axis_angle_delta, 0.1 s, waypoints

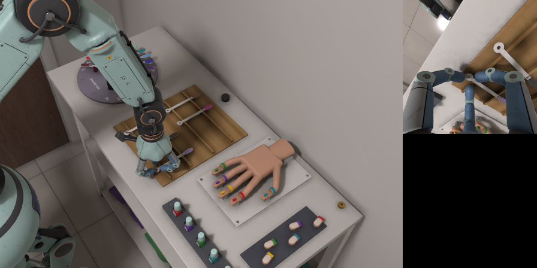R 384 -116 823, 0 0 -100, 98 21 0, 21, tips 0 -19 133, 16 9 133, -16 9 132. Base. Camera 78 -766 1829, 37 52 -77, 82 -57 0

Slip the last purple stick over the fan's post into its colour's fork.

position: 0.0 0.0 -0.8; rotation: -0.13 -0.12 -0.98 0.6; gripper: 2.1; thumb: 0.0 0.0 0.0; index: 0.0 0.0 0.0; middle: 0.0 0.0 0.0
base: 0.0 0.0 0.0
